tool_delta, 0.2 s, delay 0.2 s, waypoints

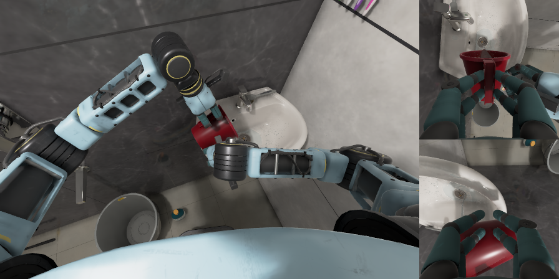R 31 513 259, -4 85 52, -95 13 -29, 13, tips 19 -15 131, 19 14 131, -19 15 131, -19 -15 132. L 4 413 324, 32 94 11, 41 -3 -91, 11, tips 19 14 131, 19 -13 130, -19 -13 130, -19 13 131. Base. Camera 1504, 0 86 51, 100 0 0

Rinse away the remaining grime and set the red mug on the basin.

R500500500499500500501t500500500i500500500m500500500r500500500 L500501500499501500489t500473485i501539472m500539471r501462473 B500501500
